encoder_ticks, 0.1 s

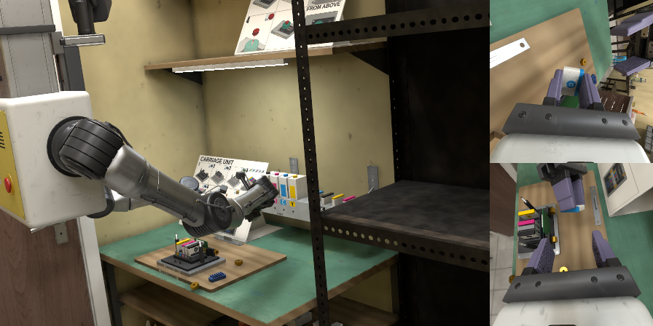R joints 48 -8 -32 45 70 -72 104, 613 116 155, -7 81 -58, 100 8 0, 65. L joints 37 28 -30 61 92 -73 -27, 612 229 113, 15 -79 -59, -49 -58 65, 29. Torso joints 493. Base. Camera -376 -1344 678, 57 80 -20, 80 -59 -10
2593,1957,1689,2555,2847,1232,3228,65,2465,2368,1710,2742,3090,1222,1743,29,493,0,0,2048

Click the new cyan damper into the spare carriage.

2592,1958,1689,2558,2847,1232,3229,65,2445,2352,1727,2746,3148,1247,1871,24,493,0,0,2048
